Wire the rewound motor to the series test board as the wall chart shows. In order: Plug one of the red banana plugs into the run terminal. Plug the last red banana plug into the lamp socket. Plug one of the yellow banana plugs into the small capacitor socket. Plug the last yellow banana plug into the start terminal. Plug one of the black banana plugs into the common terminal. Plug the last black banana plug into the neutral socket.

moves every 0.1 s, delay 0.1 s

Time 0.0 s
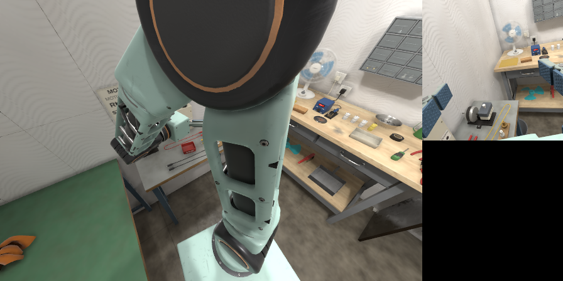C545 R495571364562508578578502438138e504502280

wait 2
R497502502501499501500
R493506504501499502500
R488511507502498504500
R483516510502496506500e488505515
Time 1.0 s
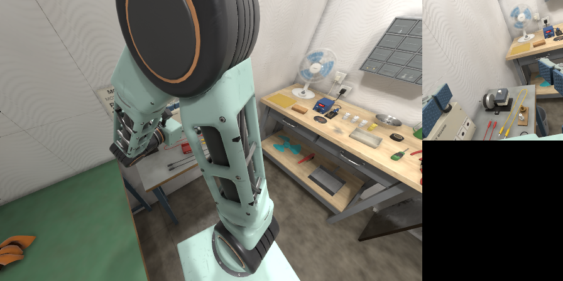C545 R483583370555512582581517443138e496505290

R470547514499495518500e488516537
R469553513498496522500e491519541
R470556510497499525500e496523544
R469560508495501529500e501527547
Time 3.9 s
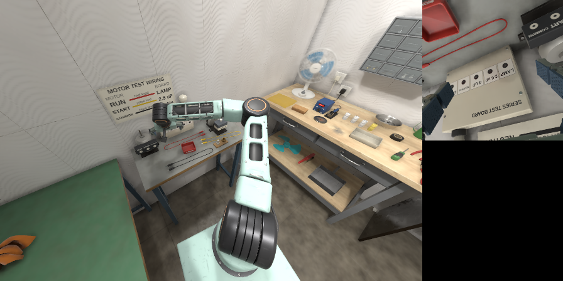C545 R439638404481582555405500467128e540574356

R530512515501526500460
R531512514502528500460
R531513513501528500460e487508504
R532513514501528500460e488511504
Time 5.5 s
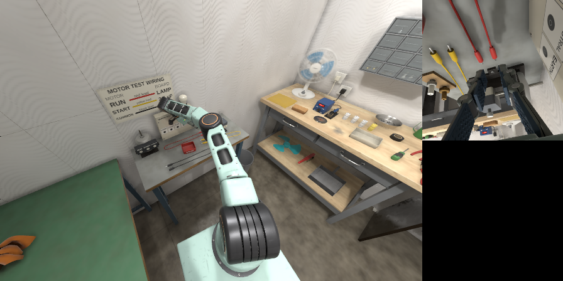C545 R475659440553579531449500586024e501592358

R499500501
hold
R500501501
R503509504
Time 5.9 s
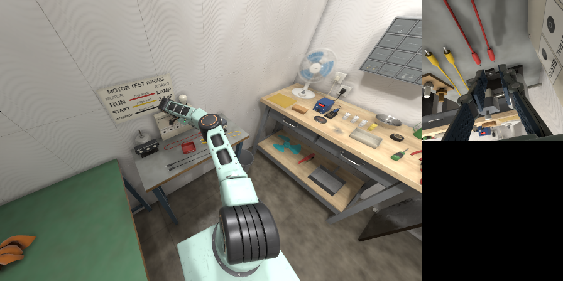C545 R475659441553578532449500586024e501592358

R506518507
R507522507
R506523505
R504520504
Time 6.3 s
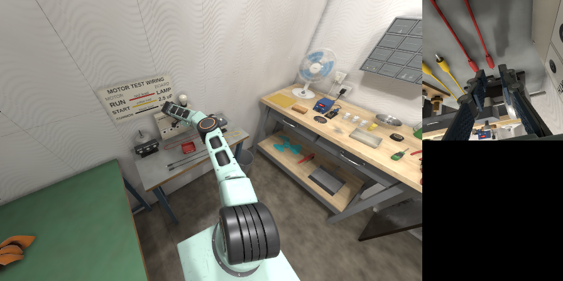C545 R477667444553579532449500586024e499596358

R503516503e498512498
R501509501
R501504500
hold
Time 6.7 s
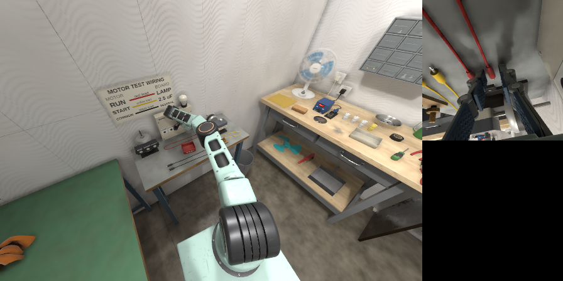C545 R478673445553578532449500586024e498601357

hold
R500502500499500500490
R500502500499500500490
R501502500500500500478
R501502499
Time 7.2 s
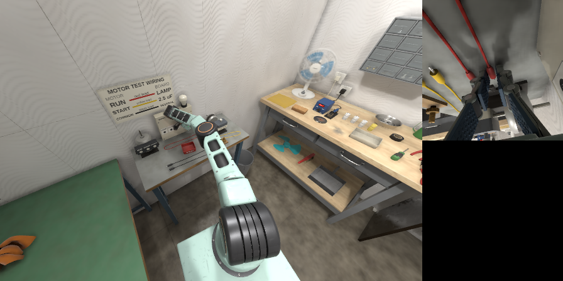C545 R478673445553579532449500586012e497601357

hold
hold
R501494497
R500480491
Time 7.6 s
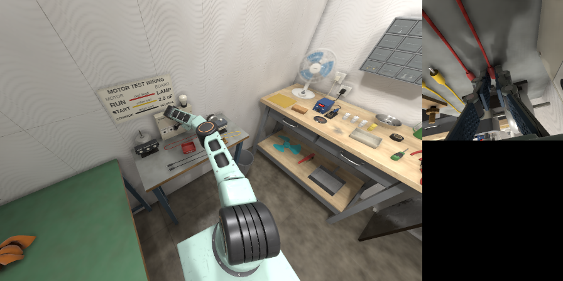C545 R478673444553579532448500586010e498601357

R499468484500497501500
R500465474499494501500e543475508
R501465467499490500500e549475504
R499467462499485500500e548476501
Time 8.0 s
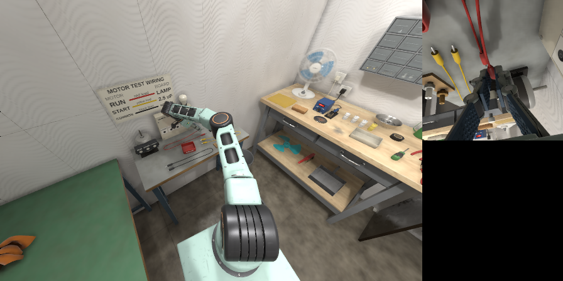C545 R478659435550579536442499582010e511591360

R496469459499480500500e547475497
R492472455499477499500e541476494
R487473450499474499500e536476492
R480478447498472500500e531479491
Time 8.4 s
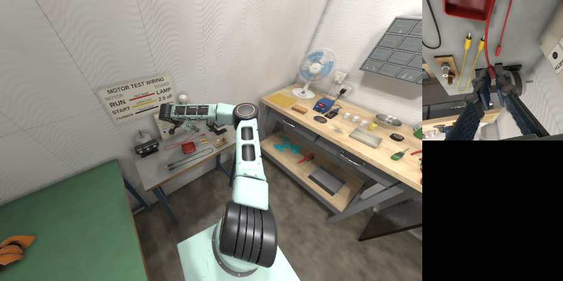C545 R475647416536578551419499559010e533581358

R474484448498472500500e519485493
R464491451499472500500e509490496
R457498456499472500500e497497500
R451505462499471499500e490502503
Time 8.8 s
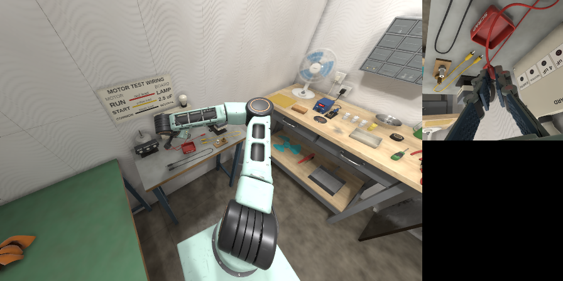C545 R463641394512579560402500520010e542574355

R447510466499471500500e485504504
R445514471499471501500e485509505
R445516474499471501500e484513505
R444518478500473501500e479513505
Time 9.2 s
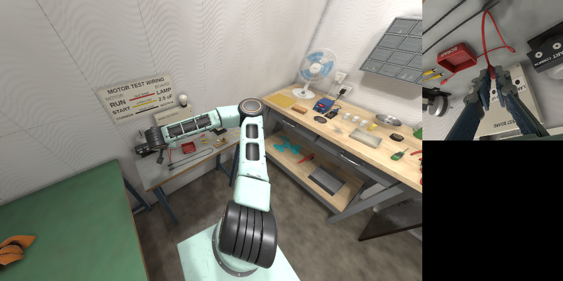C545 R440646380486580559403500477010e536576357

R443519482500475501500e477514505
R448519488500481500500e475514505
R453518492500487501500e469516503
R460515496500493501500
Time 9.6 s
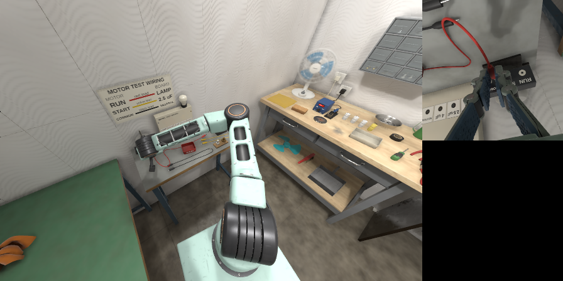C545 R417655373468580551415500447010e525582359

R467512500
R477508505
R484505507
R491502505
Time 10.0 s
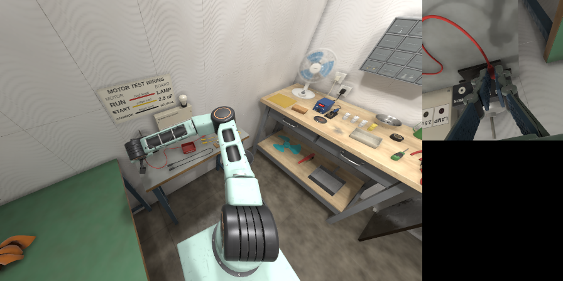C545 R404659373466580550417500444010e513585360

hold
hold
hold
R500500501
R499501503
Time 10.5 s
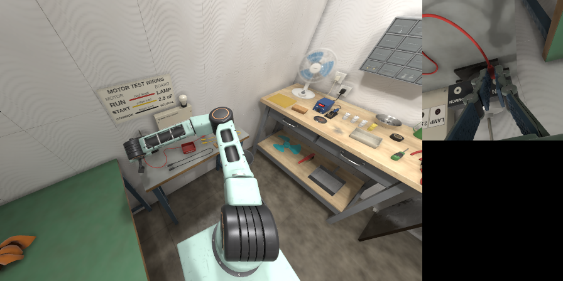C545 R403659374466579550417500444010e511586360

R498501504
R498502504
R498502503
R497501504
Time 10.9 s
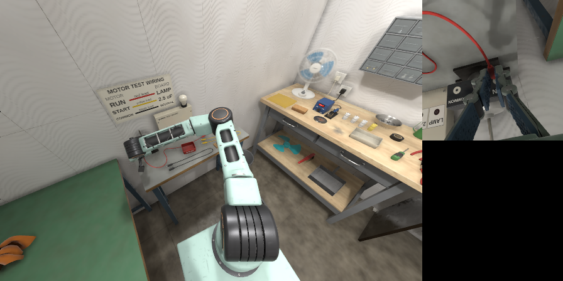C545 R402660376466580550417500444010e510586360

R497500505e499503500
R497500505e499503500
R497500504e499501500
R496499504e499500500
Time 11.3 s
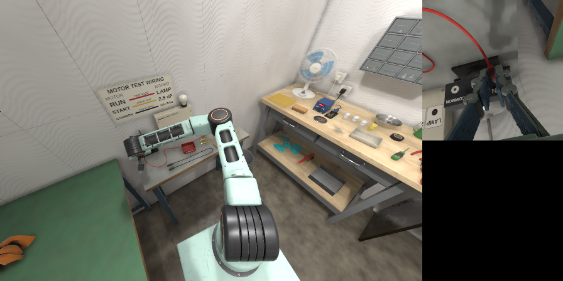C545 R401660378466580550417500444010e510587360

R495499506e499500500
R494499508e498502500
R493499510
R492499512
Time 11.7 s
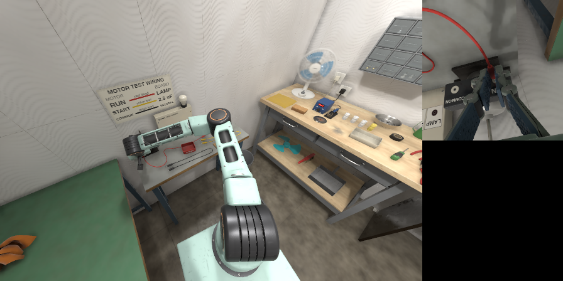C545 R400660378467581549417500444010e508587360

R499501501501500501500
hold
hold
R500499501
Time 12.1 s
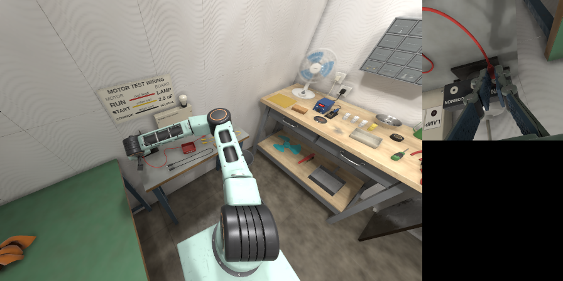C545 R400660378467580549417500444010e509587359

hold
hold
R501499500501499501500
R502499499
hold
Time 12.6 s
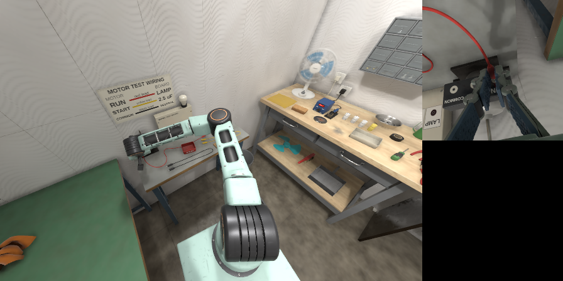C545 R400660378466580549417500443010e510587360

R500500499
hold
hold
R501500497
R502500496
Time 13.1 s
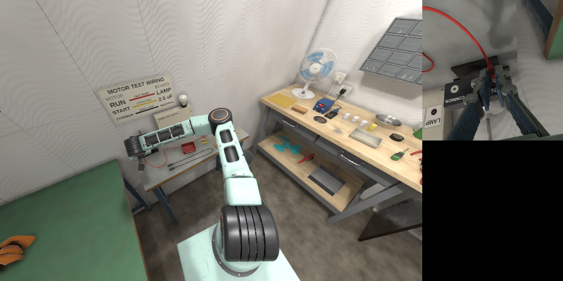C545 R401660378465580550418499443010e510587360

R502501496501501500500
R500501497
hold
hold
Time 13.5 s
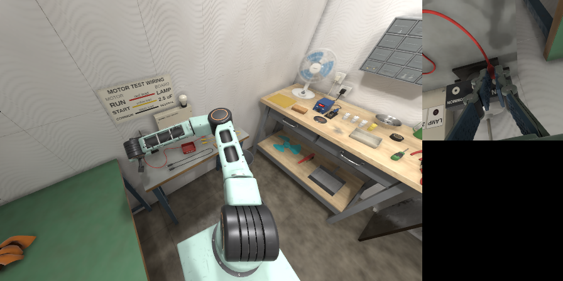C545 R401660376466579551417500444010e510587360

hold
hold
R500500501
R499500502
R498500504
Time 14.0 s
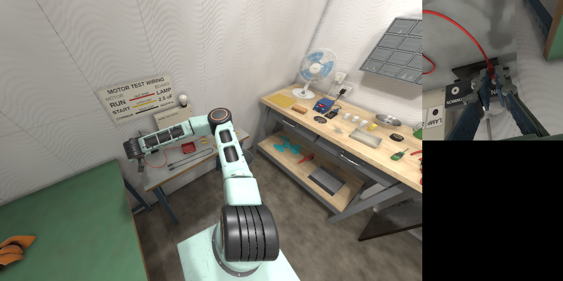C545 R401660376466579550417500444010e510587360

R497500504
R497500504
R497500505
R497500505
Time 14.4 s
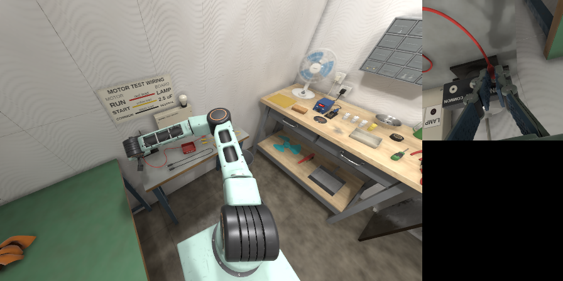C545 R400660378466579550417500444010e509587359

R497500505
R496500506
R496500507
R496500507
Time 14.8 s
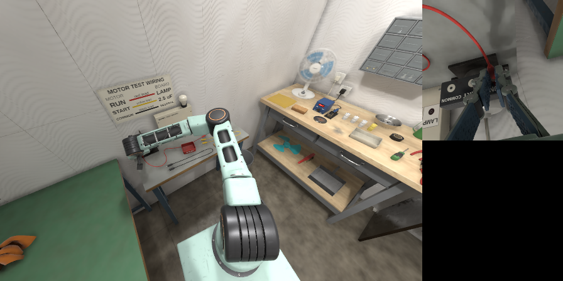C545 R399660379466580550417500444010e508587360

R495500509
R494500510e498506500
R494500511e498506500
R494500510
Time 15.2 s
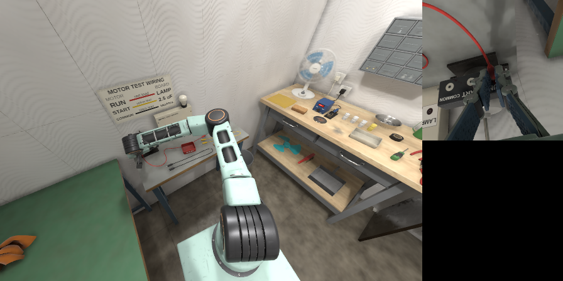C545 R398660381467580549417500444010e507587360

R492500512
R499501501501500501500
hold
hold
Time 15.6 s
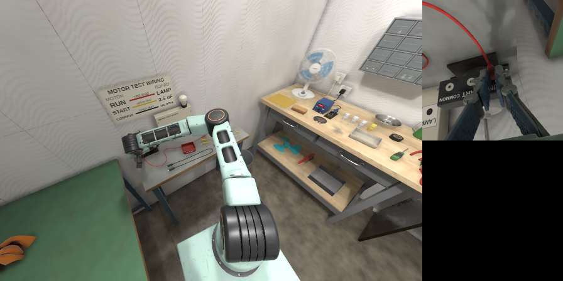C545 R398661380467580549417500444010e507587359

hold
hold
hold
R500500500502500501500
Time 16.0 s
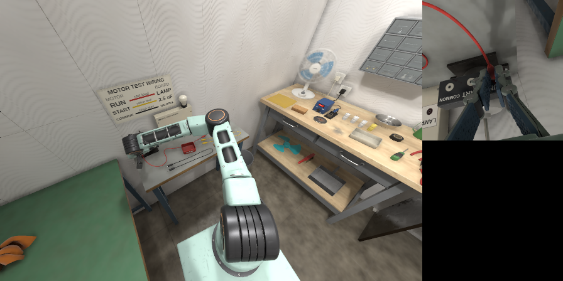C545 R398661381466580549417500444010e507587359

R501500499
hold
hold
R501500499500500500514
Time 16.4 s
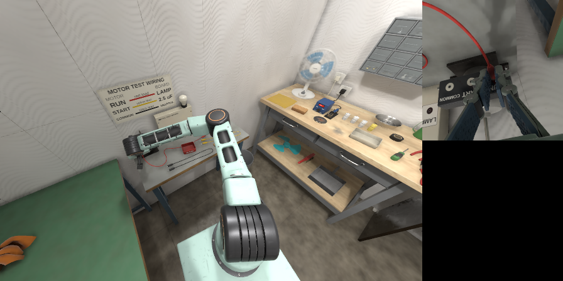C545 R398661380466579551417500444010e508587359

hold
hold
hold
R503494499
